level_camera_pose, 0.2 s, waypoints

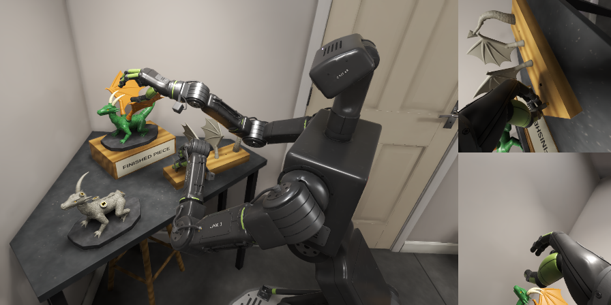R -290 390 898, -84 52 16, -52 -86 4, 40, tips 15 19 124, 23 74 125, 6 74 125, -10 40 66, -21 39 60. L -150 699 937, -72 67 19, -40 -18 -90, 5, tips 16 -36 124, 25 -57 126, 7 -54 125, -9 -40 58, -21 -40 53. Base. Camera 771, 4 55 83, 100 -8 0
R427597475416552516448414504040t500500500i500500500m500500500r500500500l500500500 L462675484428567519460482410005t500500500i500500500m500500500r500500500l500500500 B500500500

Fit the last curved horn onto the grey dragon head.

R428597475416552516448414504040t499500500i500501500 L462672484428567519460482410000t501491497i498507498m500502499r500499499l500500499 B500499500
